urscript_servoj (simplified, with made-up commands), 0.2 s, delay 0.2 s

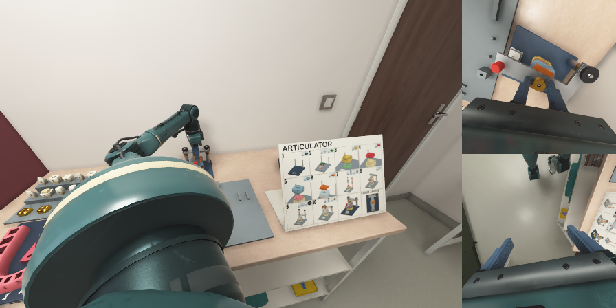R joints 137 36 -105 100 -51 98 -119, 389 -148 373, 0 0 -100, 0 100 0, 110. L joints -40 72 57 72 72 -101 -39, 244 707 111, 0 0 -100, 11 99 0, 33. Torso joints 424. Base. Head 60 32. Camera 74 77 513, 42 73 -53, 86 -50 0
right: servoj([2.3930, 0.6364, -1.8368, 1.7378, -0.8929, 1.7114, -2.0820])
right: rq_move(0)
left: servoj([-0.6953, 1.2537, 1.0014, 1.2610, 1.2539, -1.7549, -0.6867])
left: rq_move(178)
set_torso([0.424])
set_base([0.000, 0.000, 0.0000])
set_head([1.0442, 0.5636])

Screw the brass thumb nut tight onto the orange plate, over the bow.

right: servoj([2.3954, 0.6348, -1.8350, 1.7318, -0.8901, 1.7163, -2.0837])
left: servoj([-0.6409, 1.2436, 0.9850, 1.2614, 1.2252, -1.7833, 0.1708])
set_torso([0.421])
set_head([1.0416, 0.5641])
